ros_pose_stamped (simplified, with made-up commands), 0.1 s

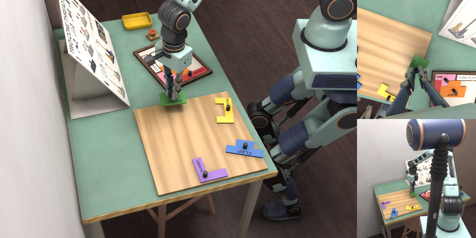R 522 172 78, 1 0 -100, 77 -64 1, 11. Base. Camera 507 1073 980, 0 -66 -75, -100 -1 1
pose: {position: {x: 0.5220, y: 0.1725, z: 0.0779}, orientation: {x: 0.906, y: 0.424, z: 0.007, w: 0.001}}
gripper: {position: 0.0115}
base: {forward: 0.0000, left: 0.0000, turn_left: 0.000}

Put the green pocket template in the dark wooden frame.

pose: {position: {x: 0.5095, y: 0.1259, z: 0.0898}, orientation: {x: 0.947, y: 0.320, z: 0.003, w: -0.004}}
gripper: {position: 0.0000}
base: {forward: 0.0000, left: -0.0001, turn_left: 0.000}
